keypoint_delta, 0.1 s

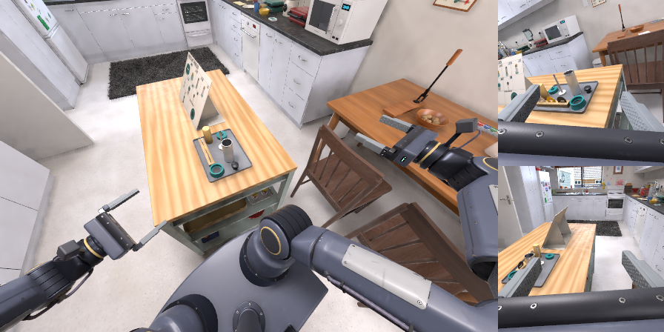R 356 319 369, -57 11 81, 81 -7 58, 110. L -283 446 181, 63 9 77, 69 40 -60, 110. Base. Camera 680, 0 80 59, 100 0 0

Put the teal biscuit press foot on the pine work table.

R478474515504522501499493501 L500500500 B500500500
